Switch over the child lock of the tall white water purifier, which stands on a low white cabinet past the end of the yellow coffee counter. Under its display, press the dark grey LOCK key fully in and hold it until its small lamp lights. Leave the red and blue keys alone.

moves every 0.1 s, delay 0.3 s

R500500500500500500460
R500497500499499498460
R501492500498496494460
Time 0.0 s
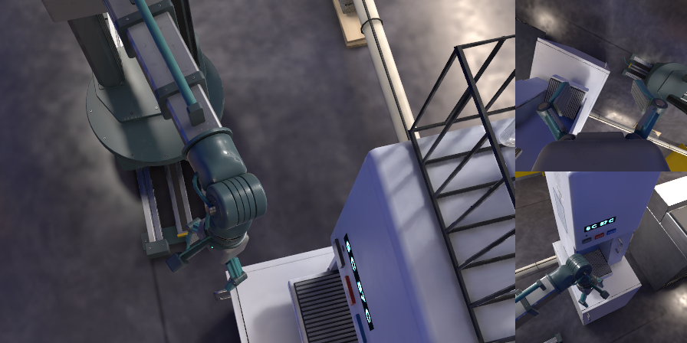C571 R481786307478595479435502576096e482733342

R502485500496493489460
R504479500495491485460
R506476500493489482460
R507474500493489481460
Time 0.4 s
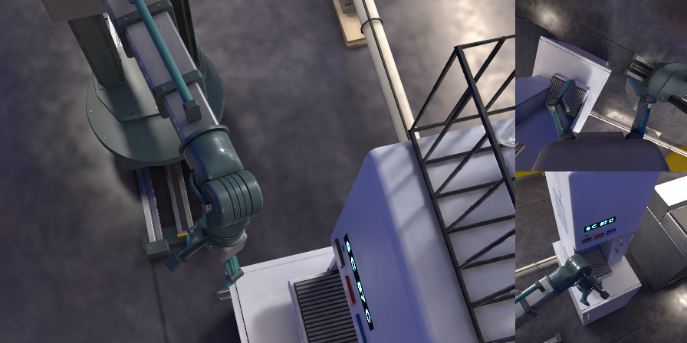C571 R481784307485596476433508574067e479731343

R509474500493488480462
R510474500493488480500
R512475500492488480500
R513476500492489481500
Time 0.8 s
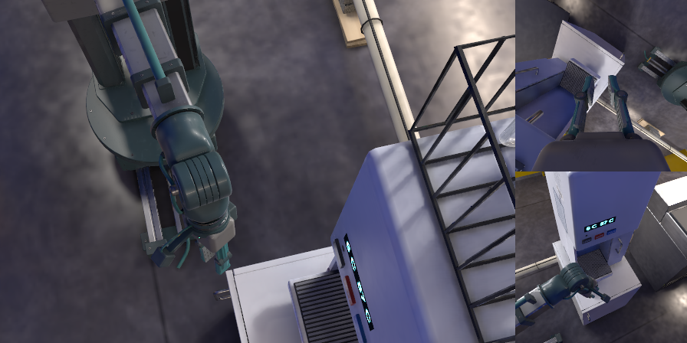C571 R483775307510594468428529563009e468724348

R515476501493488481500
R516477501493488480500
R518478501493488480500
R519479501493488480500
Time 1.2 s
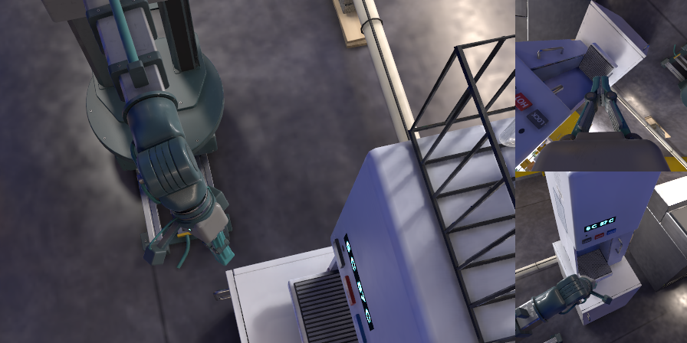C571 R488766307536586463429551549000e460721352

R520480501493488480500
R521481502493488480500
R521482502493489480500
R522483502493489480500
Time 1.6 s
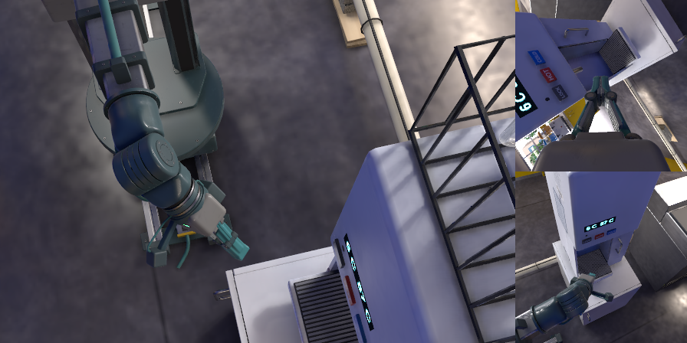C571 R494759308560571464437570534000e453722352

R522485502493489482500
R520487502494490484500
R516490502495492486500
R512492501496494489500
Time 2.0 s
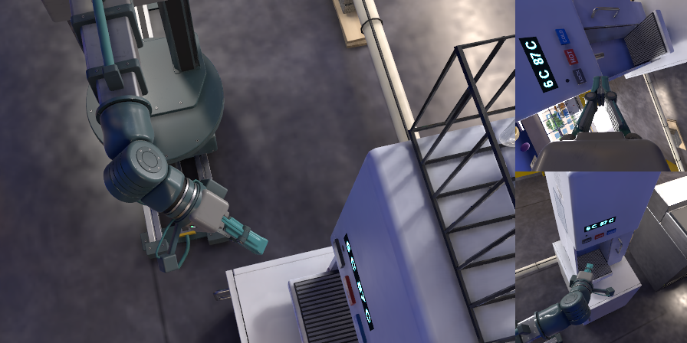C571 R502753309579552468452586520000e451726351

R508495501497496493500
hold
hold
R500500500
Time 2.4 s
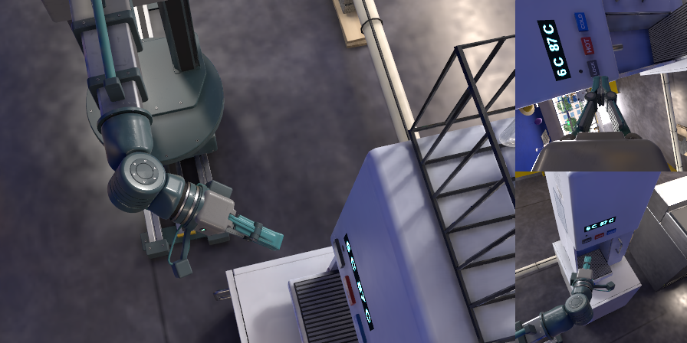C571 R507750309588539473463592511000e451730349

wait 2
R510504495
R521509490
R533513485
R538514485
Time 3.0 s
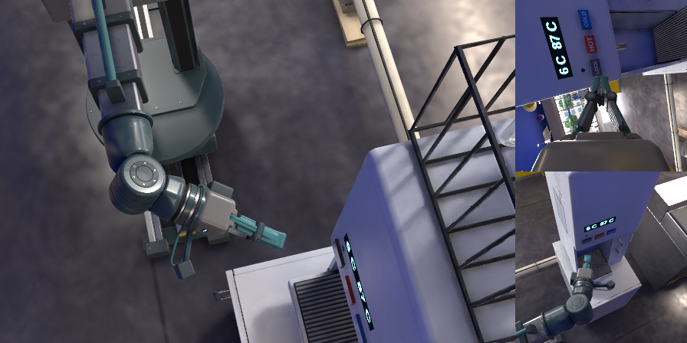C571 R508750309589538473464593511000e451730348

R537511489
R534508494
R526504499
R519501502
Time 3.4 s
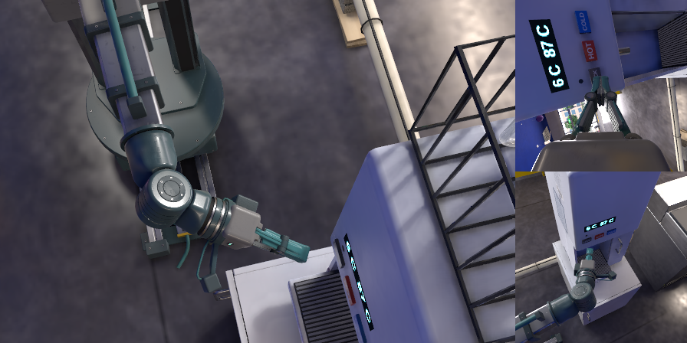C571 R520754304589538473464593511000e462734343

R514500503
R511500503
hold
R505500501
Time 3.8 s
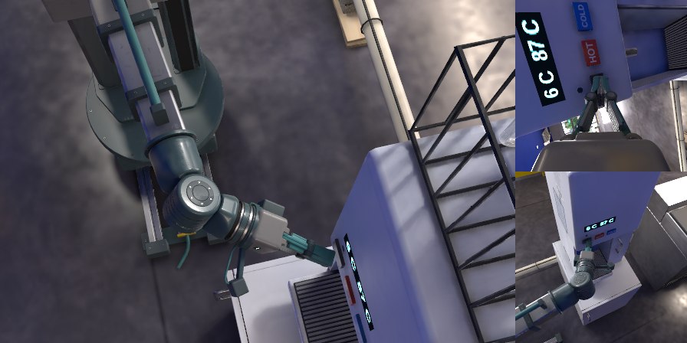C571 R528755304589538473464593511000e469735343

hold
hold
R493499500
R480496500500499500540
R462490503500499500540
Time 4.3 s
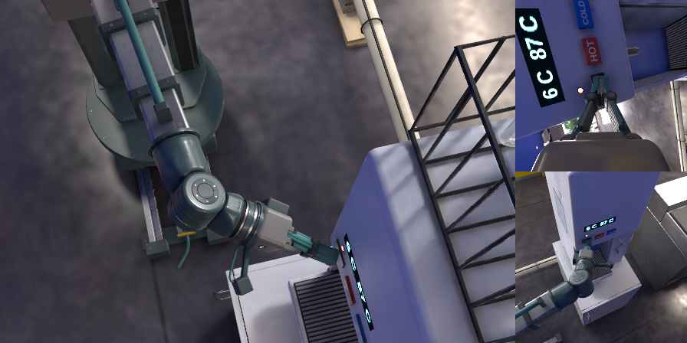C571 R529755304588538473464593511000e469735343

R448484507500500499540
R445480512500500499540
R450480515500500500540
R460482514500500500540
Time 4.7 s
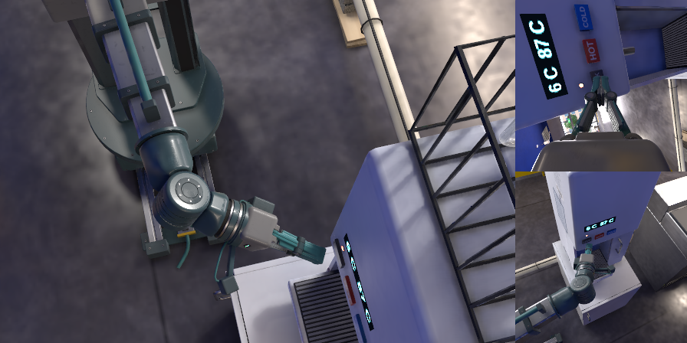C571 R518752305589538473464593510003e460732344

R470485512500500500540
R482491507501500500540
R492496503501500500540
hold
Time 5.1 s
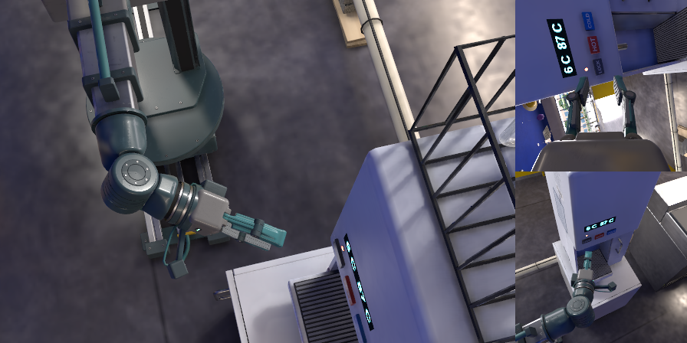C571 R503746310589537473464593511056e447727349

hold
hold
hold
hold
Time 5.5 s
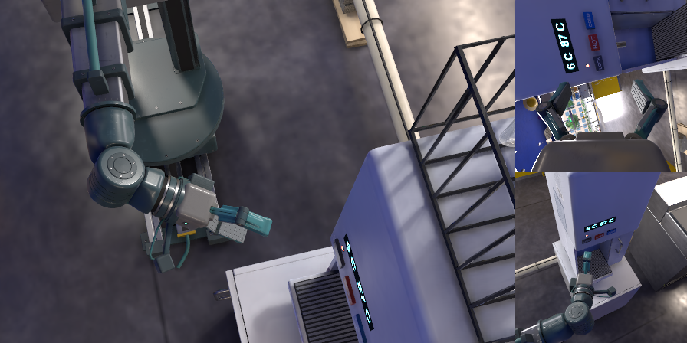C571 R500745311589538474464593511096e445726350

hold
hold
hold
hold
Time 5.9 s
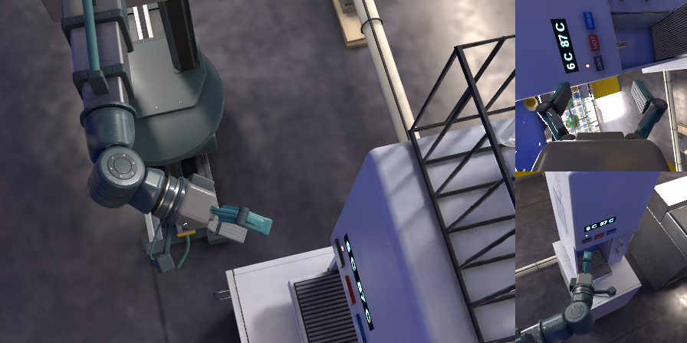C571 R501745311589538474464593511096e445726350

hold
hold
hold
hold
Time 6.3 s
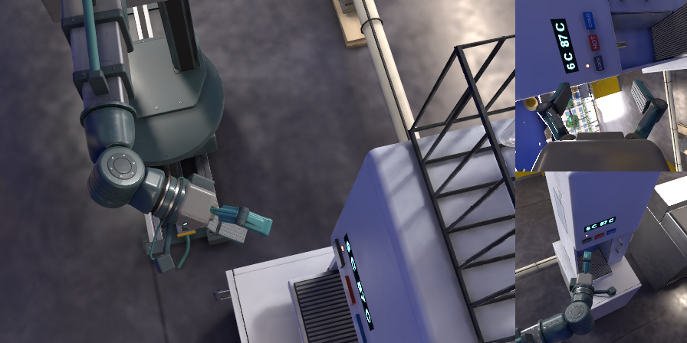C571 R501745311589538474464593511096e445726350

done
